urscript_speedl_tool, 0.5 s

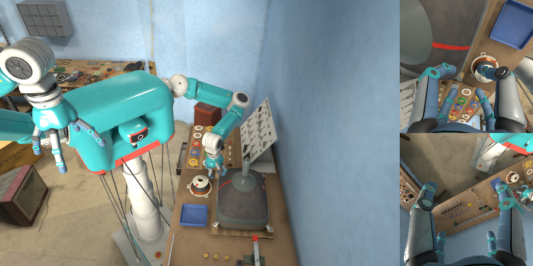R -314 388 428, 1 100 0, 98 -1 18, 126, tips 0 -73 123, 72 0 123, 0 72 123, -72 0 123. L 68 889 793, 11 99 9, -50 13 -86, 54, tips 0 34 123, 33 0 123, 0 -33 123, -33 0 123. Base. Camera 1806, -1 63 77, 100 1 0

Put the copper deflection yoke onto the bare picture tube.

speedl(in_tool([0.000, 0.000, 0.000, 0.00, 0.00, 0.00]), a=5) # right
rq_move(0) # right
set_thumb([0.000, 0.000, 0.000]) # right
set_index([0.000, 0.000, 0.000]) # right
set_middle([0.000, 0.000, 0.000]) # right
set_ring([0.000, 0.000, 0.000]) # right
speedl(in_tool([-0.147, 0.000, 0.089, -0.19, -0.07, -0.13]), a=5) # left
rq_move(146) # left
set_thumb([0.000, 0.000, 0.000]) # left
set_index([0.000, 0.000, 0.000]) # left
set_middle([0.000, 0.000, 0.000]) # left
set_ring([0.000, 0.000, 0.000]) # left
set_base([0.000, 0.000, 0.000])
